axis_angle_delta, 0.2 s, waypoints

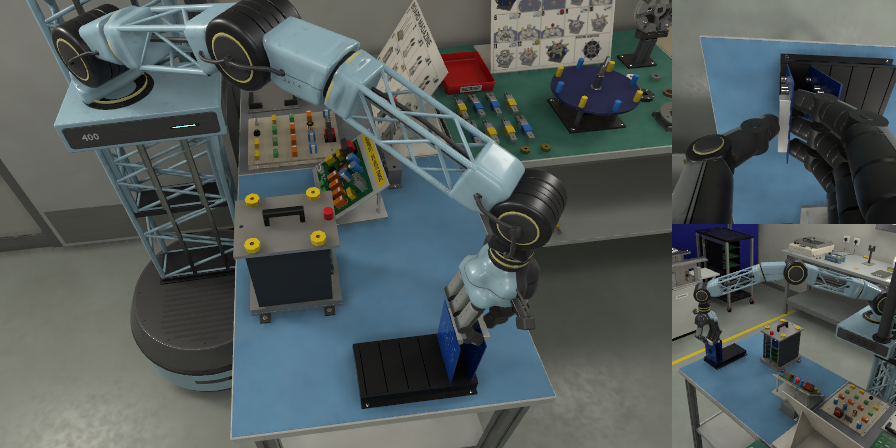R 695 665 168, 0 -4 -100, -4 -100 4, 7, tips 0 -16 176, 30 15 178, 0 15 178, -30 15 177. Base. Camera 1102 378 928, -66 7 -75, 14 99 -4

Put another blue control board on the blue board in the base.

position: 0.0 0.0 0.4; rotation: -0.28 0.96 0.07 0.5; gripper: 0.0; thumb: 0.0 2.3 -1.2; index: 0.0 -1.3 -0.4; middle: 0.0 -1.3 -0.5; ring: 0.0 -1.2 -0.5
base: 0.0 0.0 0.0
